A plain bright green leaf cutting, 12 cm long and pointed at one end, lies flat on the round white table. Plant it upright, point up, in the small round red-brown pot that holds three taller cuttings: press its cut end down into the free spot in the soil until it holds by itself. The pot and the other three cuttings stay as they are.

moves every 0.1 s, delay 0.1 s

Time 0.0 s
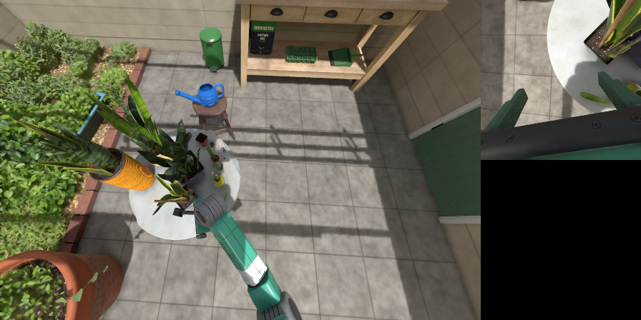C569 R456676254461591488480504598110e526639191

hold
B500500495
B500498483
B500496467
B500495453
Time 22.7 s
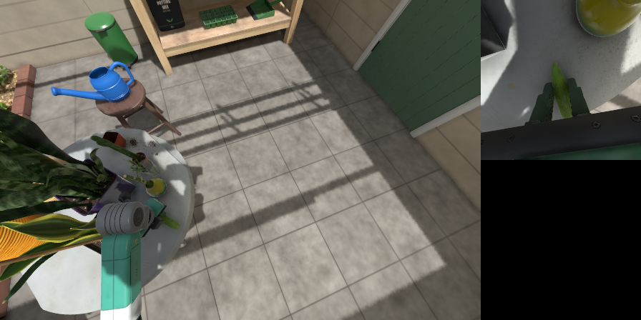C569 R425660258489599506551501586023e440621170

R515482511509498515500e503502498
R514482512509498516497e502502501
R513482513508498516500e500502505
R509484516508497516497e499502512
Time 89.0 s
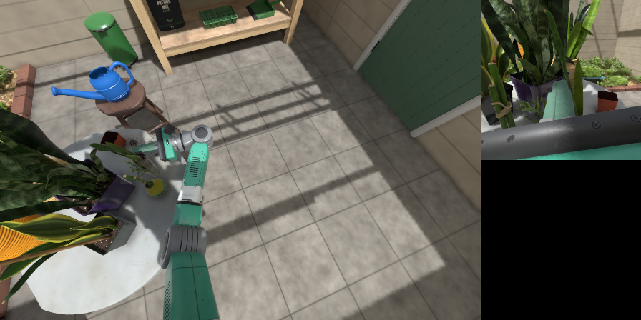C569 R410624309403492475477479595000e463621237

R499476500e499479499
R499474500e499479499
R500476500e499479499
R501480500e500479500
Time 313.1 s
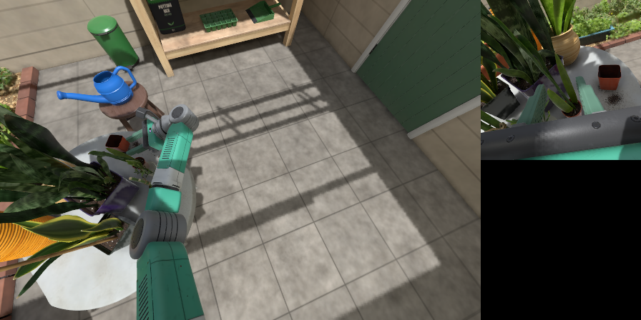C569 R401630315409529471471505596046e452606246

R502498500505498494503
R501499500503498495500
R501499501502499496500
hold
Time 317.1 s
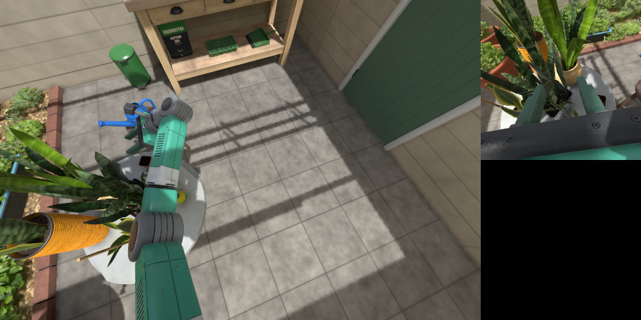C569 R402628316415544472469500595049e451604246

R500493500e502490499
R500497500
hold
hold
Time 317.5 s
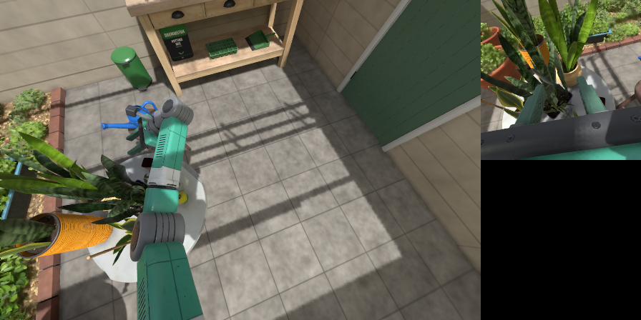C569 R401630316415544472469500595049e451605246

hold
R501500499500501500503
R503502498500504499500
R506506495500508497505
R510509493501513496500
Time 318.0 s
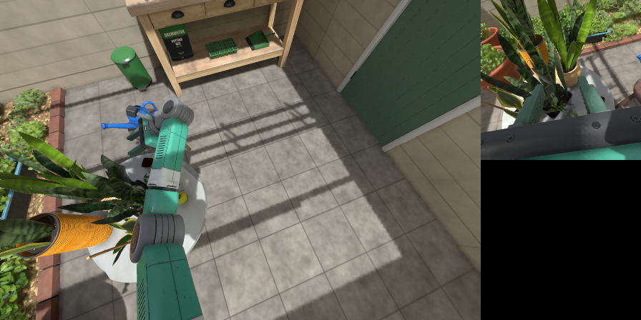C569 R402630315414544473470500595052e451607244

R512510492501516495505
R513511491500518495500
R513512491500518495505
R512513491500517495500e503523464
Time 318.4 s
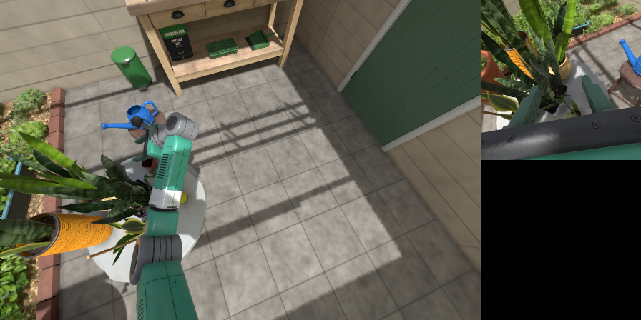C569 R407634312414551494493501600062e448616230

R511514491500517494508
R507517490499517494500
R503520489498517494509
R501521489498517494500
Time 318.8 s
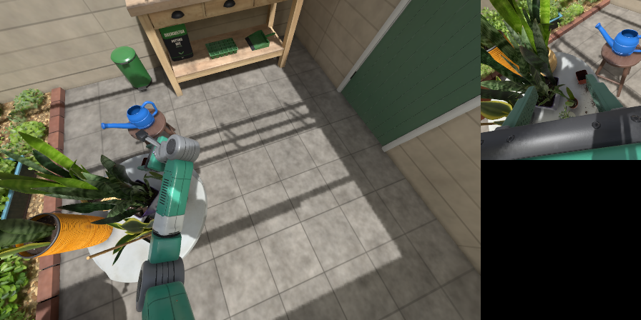C569 R411639309419557512515500599075e449625215

R500521489498517494509e511515464
R500522488498518494500
R500523489498518494506
R499522490497517494500
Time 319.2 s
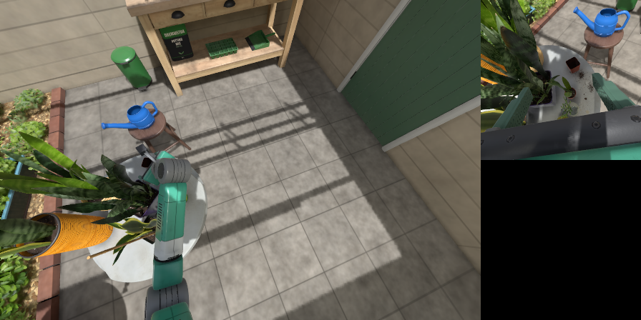C569 R412649303431565532543501590093e453631200

R498520493496516493504
R495519496495516493500
R492518499493515492504e485492492
R490517500492515492500
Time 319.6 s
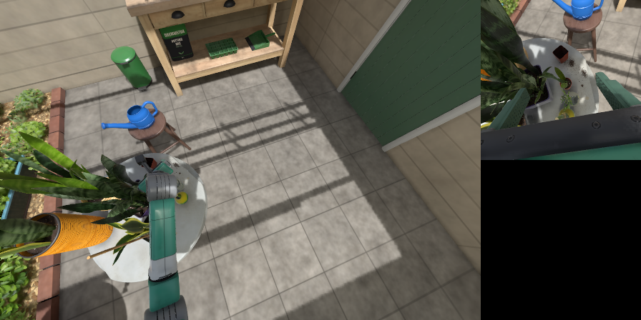C569 R411658300447573543564501577103e452632191

R491516501492514492500
R492513500494512493500
R494510500495510494503
R496507500496507495500
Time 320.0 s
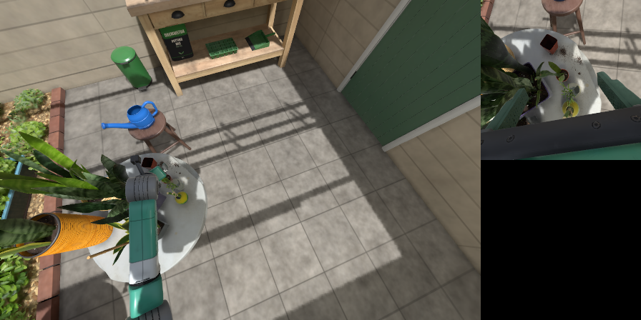C569 R407665300463582544578501563107e444627190

R496505500497505497500
hold
hold
hold
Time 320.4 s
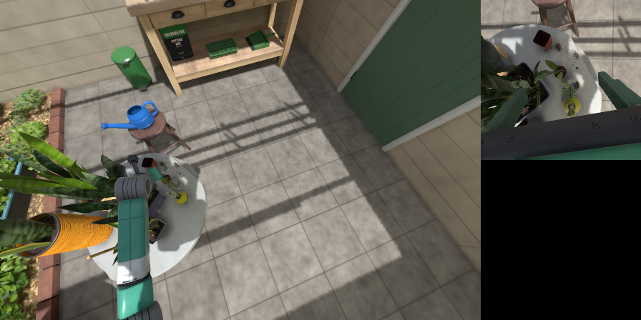C569 R405667300471586543582500557110e440624191

R499503501
R498506503
R497508505
R496508506
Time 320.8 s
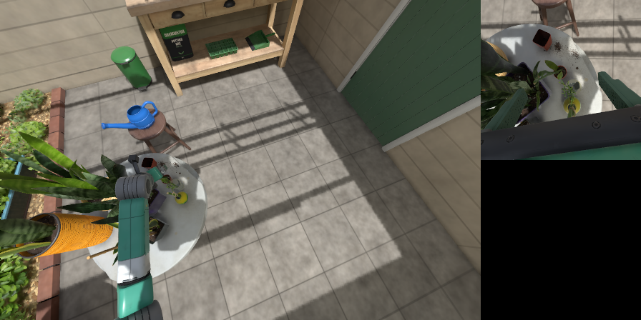C569 R405669301471586543582500557110e440624191

R496509506
R496509506e502501507
R498508505
R499507503
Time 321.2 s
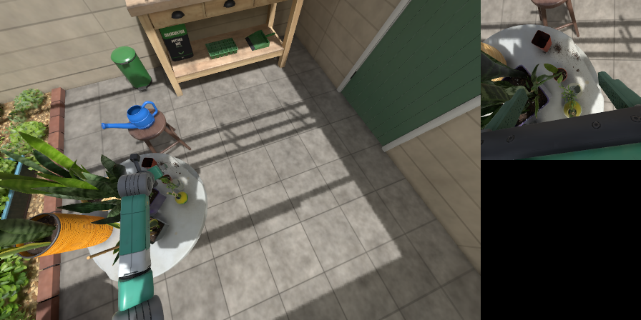C569 R403673304471586542582500557110e440623194

R499506502
R499504502
R501502501
R503500501
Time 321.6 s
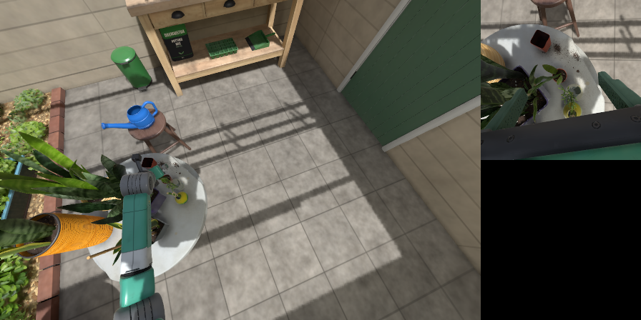C569 R403675305471586543582500557110e440623196

R505500501
R505500501
R505500501
R504500501
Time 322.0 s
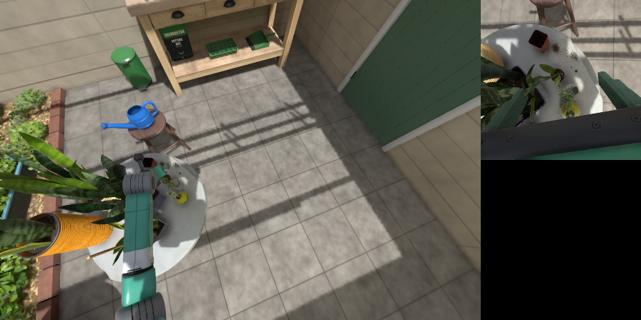C569 R405675305471586543582500557110e441624196

R504500501
R504500501
R503500501
R502500501
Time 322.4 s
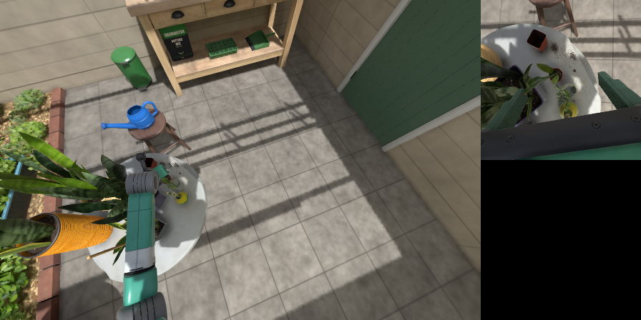C569 R407675306471586543582500557110e441624196

R502500500
R502500500
hold
R501500501
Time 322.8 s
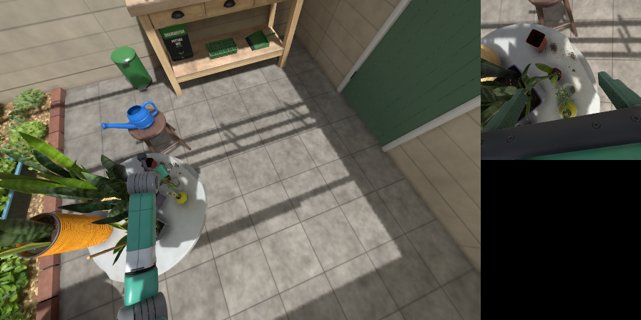C569 R407675306471586543582500557110e442624196

R502500500
R502500500
hold
hold
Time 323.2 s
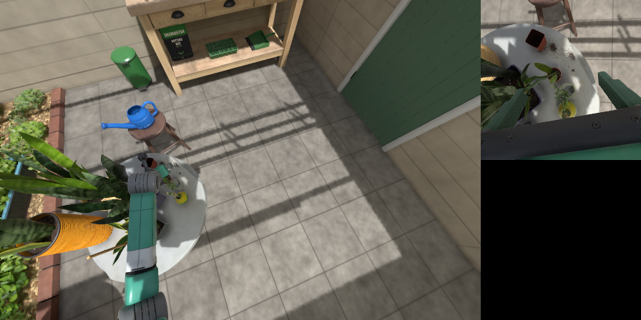C569 R408675306471586543582500557110e442624196

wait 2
R501499500
R502499500
R502500501
hold
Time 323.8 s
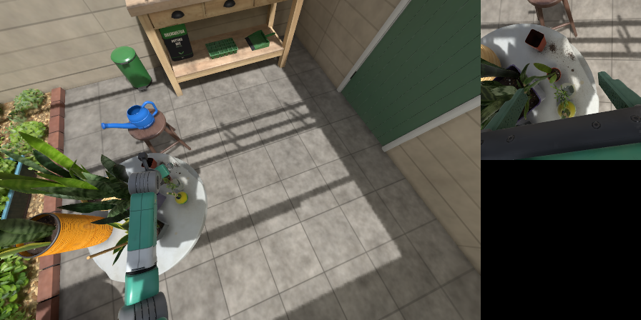C569 R409675306471586543582500557110e442624196

R501500500
hold
R499500500
R497500500
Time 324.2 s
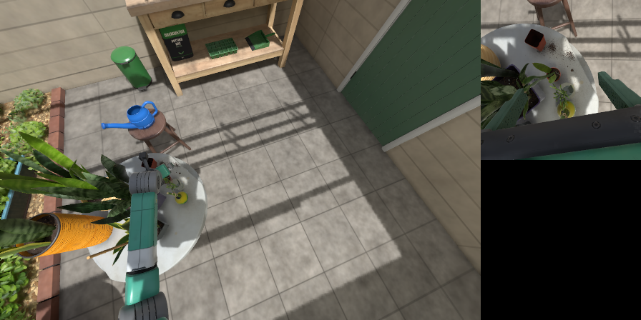C569 R409675306471586543582500557110e442625196

R497500499
R498500499
R497501499500501500500
R496503499500502500500
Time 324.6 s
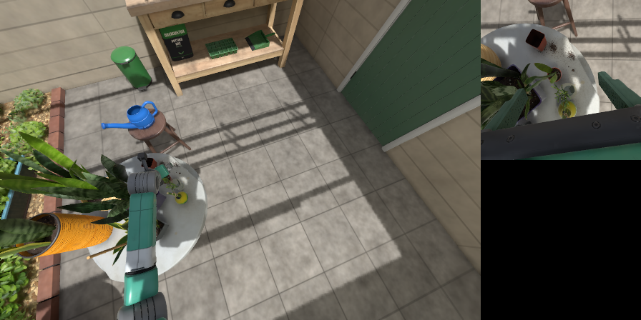C569 R408675306471586543582500557110e442624196

R496504498500503500500
R496505498500503500500
R496506499500503500500e493494498
R498507501e491493500
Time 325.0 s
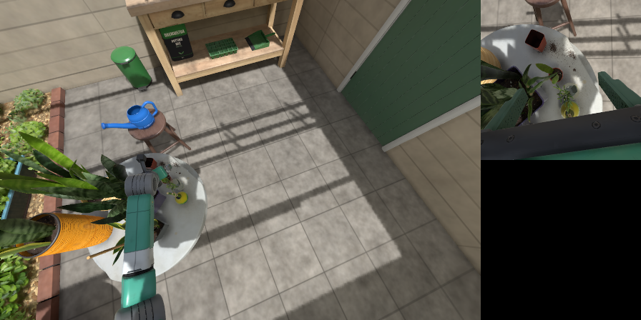C569 R406677305473586544585500553110e441624195

R498506502500502500500
R500505502
R500503501
R500502501500501500500e495495500
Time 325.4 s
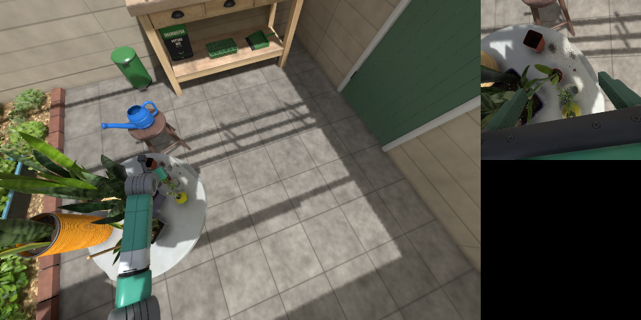C569 R405679306474586544586500551110e438621195

Re494494500
hold
R501501500
R500501500
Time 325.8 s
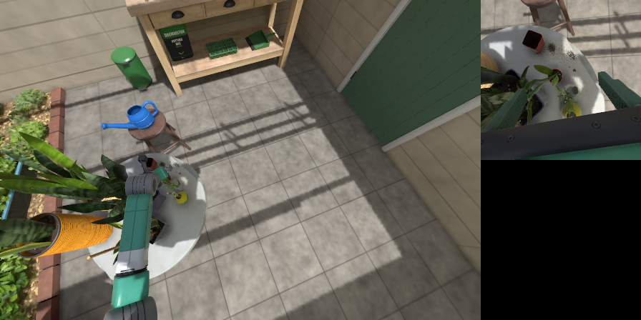C569 R405680306474586545586500550110e437620195

hold
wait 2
R500501498
R501502497
R501503497
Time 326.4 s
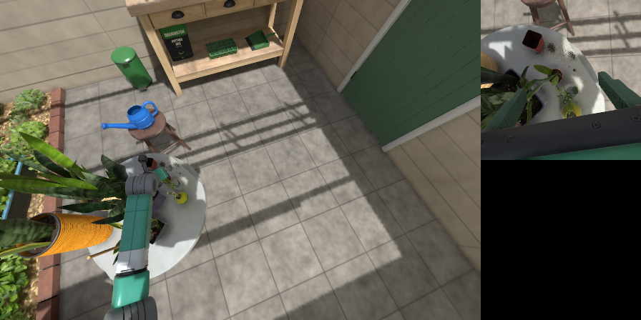C569 R405680306474586545586500550110e437620195

R500504498
R500503500
R500501501
R499499503
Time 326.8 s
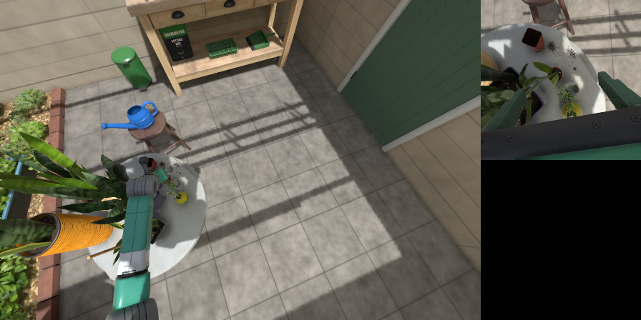C569 R405681305474586544586500550110e437621194

R499499503
R499499503
R500499502
R500499502
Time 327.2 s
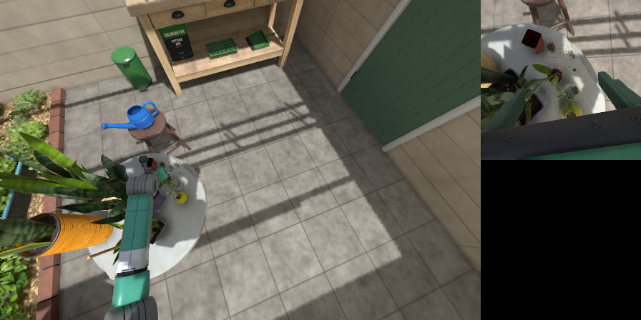C569 R405681306474586544586500550110e437620195

R500499502
R500499503
hold
R500500503
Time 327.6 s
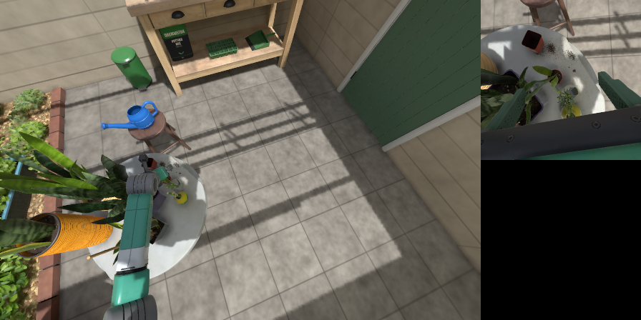C569 R405681307474586544586500550110e437620196

R500500502
R501500502
R501500502
hold
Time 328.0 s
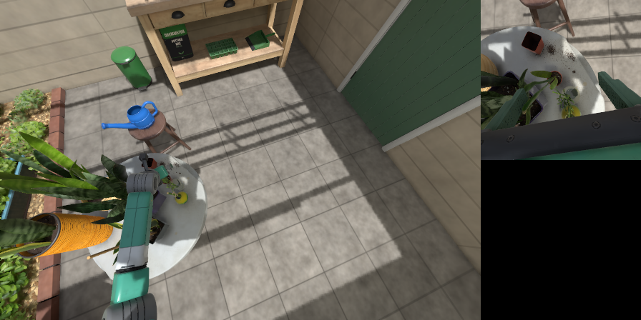C569 R405681308474586544586500550110e436619197

hold
hold
hold
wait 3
R500501501
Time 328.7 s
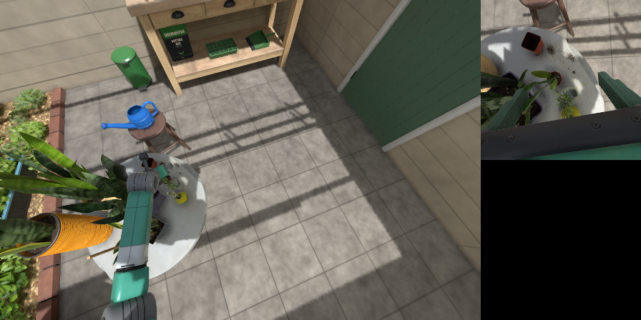C569 R405680308474586544586500550110e436619198

hold
R500500501
R500500501
hold
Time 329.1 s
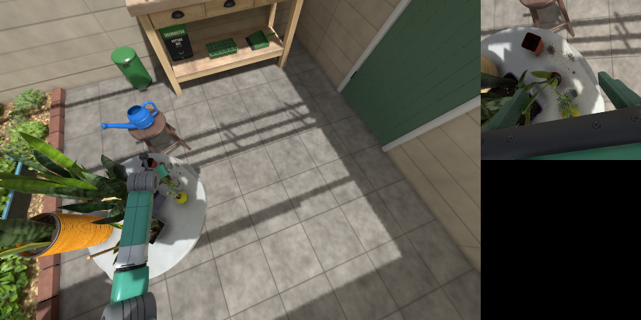C569 R405680309474586544586501550110e436619198

R500500502
hold
hold
hold
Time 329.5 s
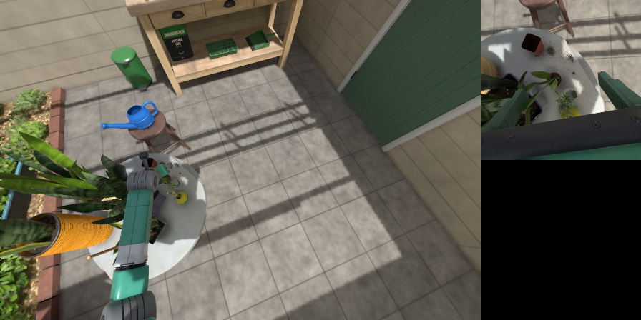C569 R405680309474586544586500550110e436619199

R501500501
hold
R500500501
hold
hold
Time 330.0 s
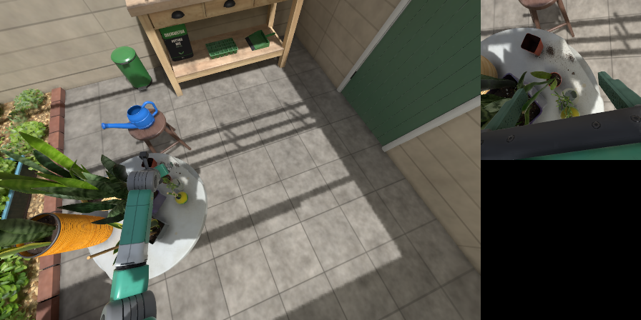C569 R405680309474586544586500550110e436619199

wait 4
R500501501
hold
R500500501
hold
hold
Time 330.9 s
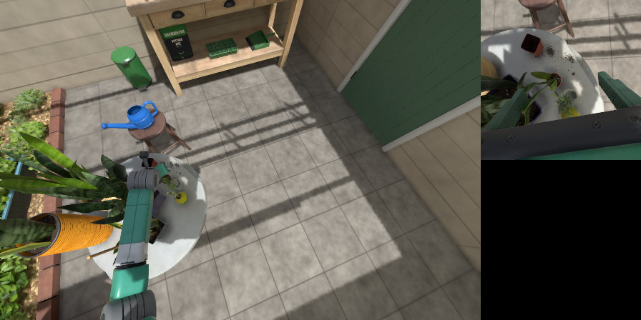C569 R405680310474586544586500550110e436619199

hold
R501500500
hold
R500499500
hold
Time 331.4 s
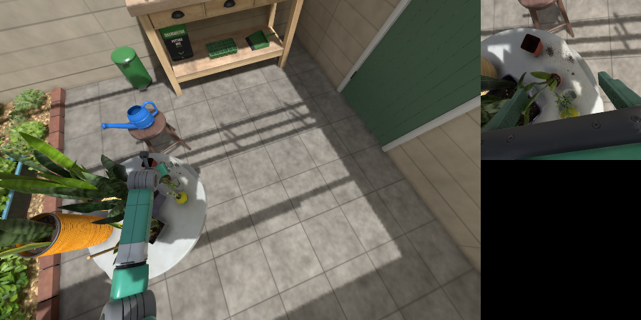C569 R405680310474586544586500550110e436619199

R500498500
R500497499
R500496499
R500494498
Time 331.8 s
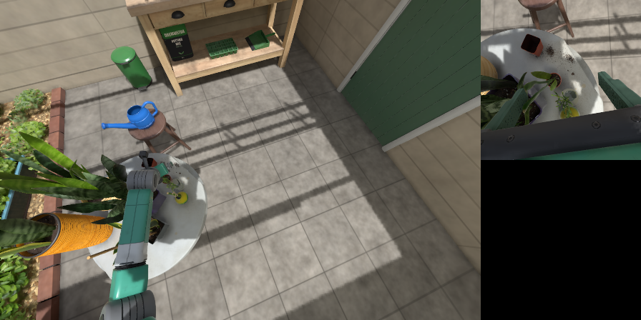C569 R405679310474586544586500550110e436618199

R500492497
R500489495e500501494
R501487494
R502486494
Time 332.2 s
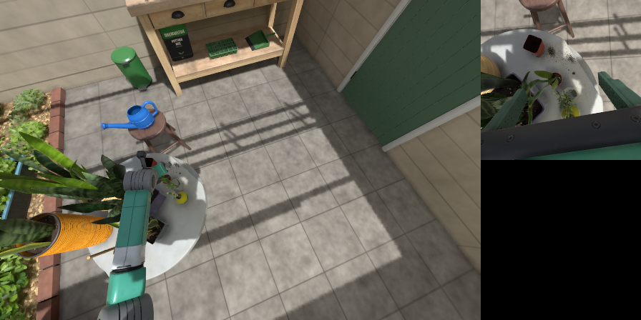C569 R405676308474586545586500550110e435618197

R502486495
R502490497
hold
hold
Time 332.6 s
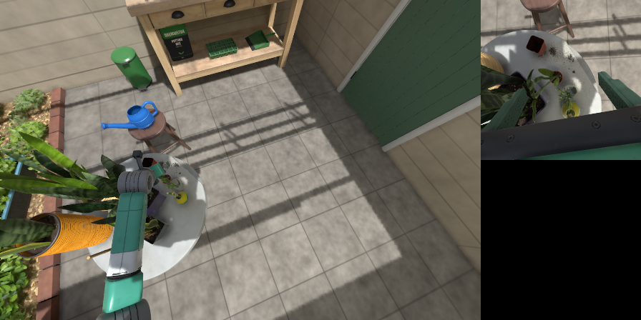C569 R406670306474586545586500550110e434618194

hold
R501500498502499501500
R502499496505498503500
R503499493508497505500
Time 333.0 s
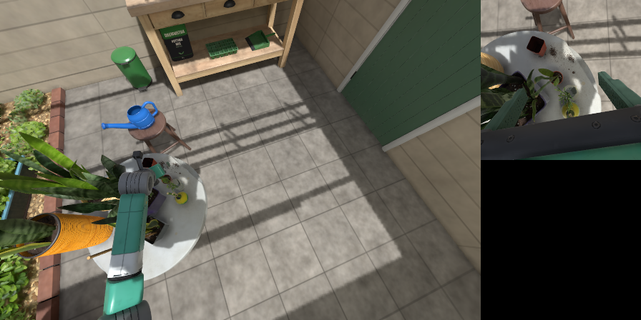C569 R406670306473585545586500551110e435618194

R502498492509496506500
R504499494509496506500e523519483
R504500498509496506500
R505502500509496507500
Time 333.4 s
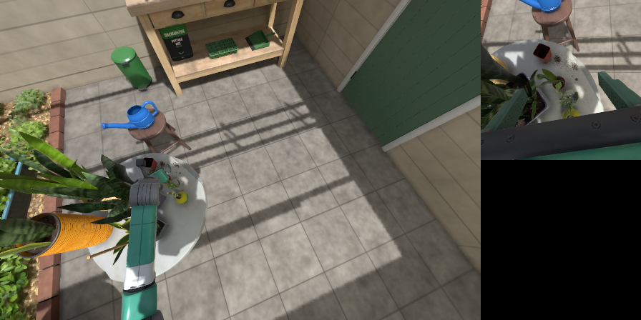C569 R407670303465577553583500555110e442625186

R504503500509495507500
R505503501510495507500
R505503502509495507500
R505504503508496506500
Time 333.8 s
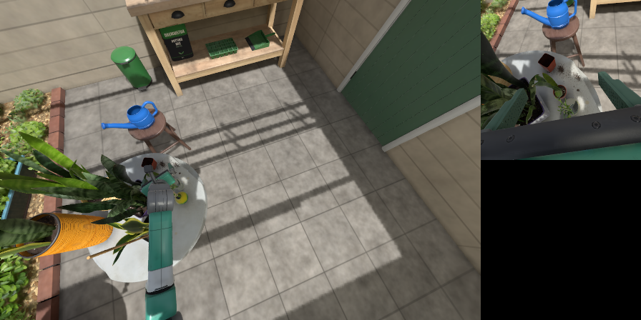C569 R410671303453563561579500561110e452632183

R505505505507497505500
R502504506505498504500
R500502507
R497500505
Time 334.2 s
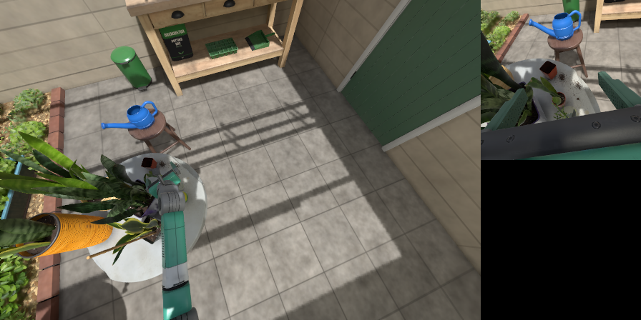C569 R411672306446555564577500564110e461636183

R498500504
hold
hold
hold
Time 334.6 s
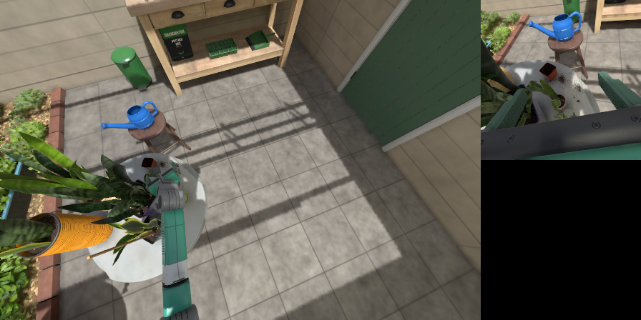C569 R410672307446555564577500564110e461636185

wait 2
R499500500
R498500500
R498500500
R498500501
hold
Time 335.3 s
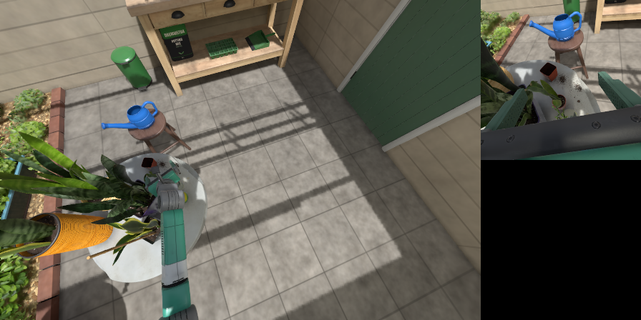C569 R410672307446555564577500564110e461636185

R498500501
R498500501e503502503
R498499502e503502503
R500499503e501500503
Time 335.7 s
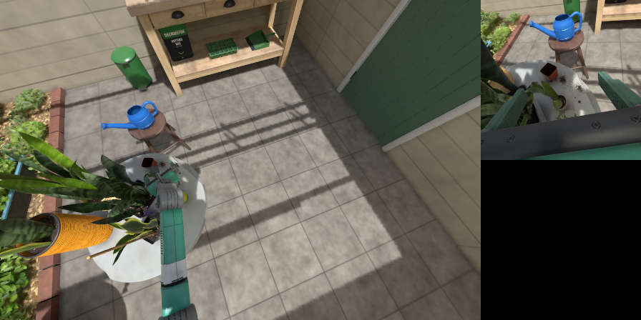C569 R409672307446555564577500564110e461636186

R498499502e499499502
Re498499502
R499500501
R499500502
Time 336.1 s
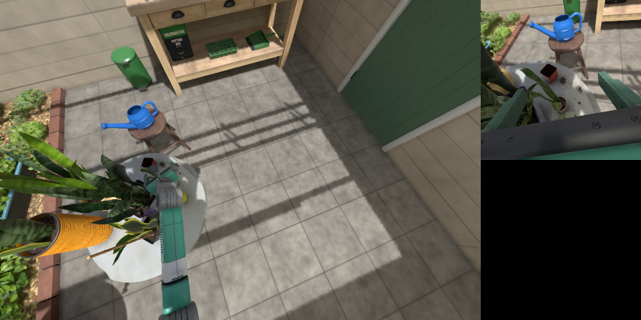C569 R408672308446555564577500564110e460636186

R499500502
R499500502
R498500501
hold
